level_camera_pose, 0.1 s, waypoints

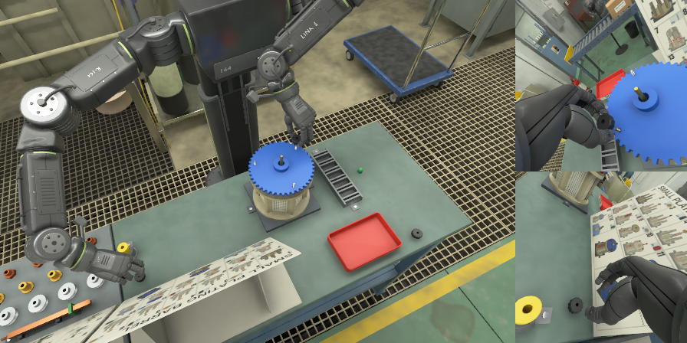R -362 743 224, 0 100 0, 99 0 -11, 36, tips 13 15 104, 20 64 105, 5 63 105, -8 34 56, -18 33 50. L 70 611 523, 0 100 0, -69 0 73, 19, tips 12 -24 104, 20 -57 105, 5 -55 105, -8 -36 47, -18 -35 43. Base. Camera 824, -5 82 57, 100 6 0
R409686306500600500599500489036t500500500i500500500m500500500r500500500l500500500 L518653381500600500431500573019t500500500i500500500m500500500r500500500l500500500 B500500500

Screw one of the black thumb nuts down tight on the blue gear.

R409686306500600500599500489035i500499500m500500499r500500499l500500499 L517653381500600500432500573005t501489497i499506499m500505498r500501501l501501501
